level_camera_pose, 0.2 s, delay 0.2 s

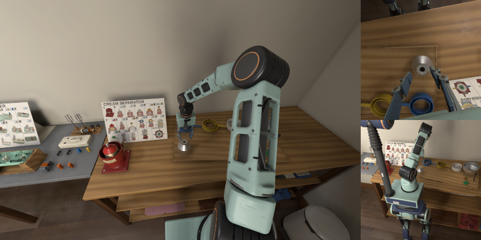R 31 620 527, 1 100 -1, -98 1 -22, 58. Base. Camera 761, 0 67 74, 100 0 0
R508655382501600499402501478058 B500500500

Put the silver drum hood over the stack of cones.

R507657382500600499403500476058
